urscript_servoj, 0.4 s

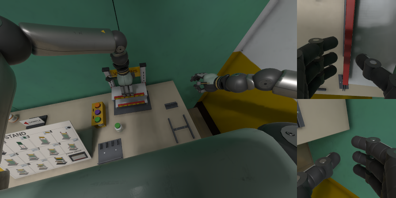R joints 58 100 -81 133 -24 -20 108, 482 -388 282, 68 16 -72, 73 -7 68, 16, tips 0 -18 145, 23 16 147, 0 16 147, -23 16 147. L joints 103 5 -118 82 -66 21 -18, 542 7 242, -8 -1 -100, 99 -8 -7, 25, tips 0 22 145, 23 -21 147, 0 -20 146, -23 -21 146. Torso joints 922. Base. Camera 123 -19 785, 52 -12 -84, -23 -97 0
servoj([1.0149, 1.7520, -1.4167, 2.3162, -0.4247, -0.3556, 1.8909]) # right
rq_move(222) # right
set_thumb([0.000, -0.018, 0.145]) # right
set_index([0.023, 0.016, 0.147]) # right
set_middle([0.000, 0.016, 0.147]) # right
set_ring([-0.023, 0.016, 0.147]) # right
servoj([1.8052, 0.0913, -2.0601, 1.4227, -1.1459, 0.3711, -0.3186]) # left
rq_move(205) # left
set_thumb([0.000, 0.022, 0.145]) # left
set_index([0.023, -0.021, 0.147]) # left
set_middle([0.000, -0.020, 0.146]) # left
set_ring([-0.023, -0.021, 0.146]) # left
set_torso([0.922])
set_base([0.000, 0.000, 0.0000])

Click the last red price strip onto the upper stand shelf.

servoj([1.0148, 1.7512, -1.4166, 2.3138, -0.4251, -0.3542, 1.8907]) # right
set_index([0.023, 0.016, 0.146]) # right
set_middle([0.000, 0.016, 0.146]) # right
set_ring([-0.023, 0.016, 0.146]) # right
servoj([1.9263, 0.2292, -2.0004, 1.7609, -1.0818, 0.0905, -0.1304]) # left
set_thumb([0.000, 0.023, 0.144]) # left
set_index([0.023, -0.020, 0.147]) # left
set_middle([0.000, -0.020, 0.147]) # left
set_base([0.000, 0.000, -0.0001])
